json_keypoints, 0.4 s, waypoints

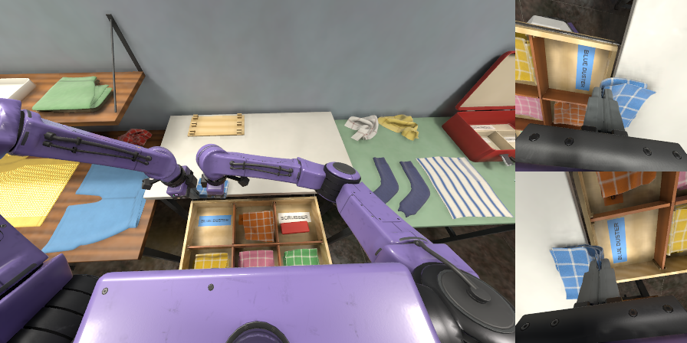R 385 133 172, 0 13 -99, -100 -1 0, 5. L 383 220 173, 0 -14 -99, 100 1 0, 4. Base. Camera 119 -2 750, 53 -2 -85, -3 -100 0
{"right": {"points": [385.2, 117.4, 291.4, 397.0, 133.1, 172.3, 372.4, 132.9, 172.4]}, "left": {"points": [383.7, 236.4, 292.2, 395.2, 220.3, 173.3, 371.6, 220.2, 173.4]}, "base": [0.0, 0.0, 0.000]}

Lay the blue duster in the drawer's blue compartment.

{"right": {"points": [314.3, 121.0, 175.4, 323.8, 136.2, 56.4, 303.8, 136.1, 56.4]}, "left": {"points": [312.9, 240.3, 176.5, 322.6, 224.5, 57.5, 302.6, 224.4, 57.6]}}
